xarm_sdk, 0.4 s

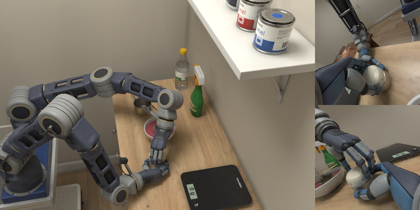R 704 -216 25, 34 88 -33, 93 -36 0, 55, tips 12 8 105, 19 76 107, 5 75 105, -8 36 47. L 711 -206 58, 0 -1 -100, 53 85 -1, 55, tips 13 -6 105, 17 -74 106, 3 -74 104, -10 -73 102. Camera 566 -960 985, 14 73 -66, 98 -19 0
right.set_servo_cartesian([703.9, -215.8, 24.5, -180.0, -71.0, 68.7])
right.set_gripper_position(577)
right.move_thumb(12.5, 8.4, 105.2)
right.move_index(19.5, 76.1, 106.5)
right.move_middle(5.3, 75.3, 105.2)
right.move_ring(-8.3, 36.1, 47.0)
left.set_servo_cartesian([711.1, -206.4, 57.7, -179.7, 0.5, 148.2])
left.set_gripper_position(580)
left.move_thumb(13.2, -6.3, 105.3)
left.move_index(17.2, -74.3, 106.1)
left.move_middle(3.3, -73.6, 104.2)
left.move_ring(-10.2, -72.5, 102.1)

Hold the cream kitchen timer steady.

right.set_servo_cartesian([704.5, -215.7, 24.6, -180.2, -71.0, 68.9])
right.set_gripper_position(418)
right.move_thumb(14.9, 40.5, 98.3)
right.move_index(19.1, 65.1, 106.7)
right.move_middle(4.4, 57.9, 102.5)
right.move_ring(-8.3, 36.1, 46.9)
left.set_servo_cartesian([708.6, -207.4, 57.3, -179.9, 0.0, 146.1])
left.set_gripper_position(662)
left.move_thumb(13.9, -2.4, 106.3)
left.move_index(17.3, -78.4, 106.0)
left.move_middle(3.3, -77.7, 104.2)
left.move_ring(-10.2, -76.5, 102.1)
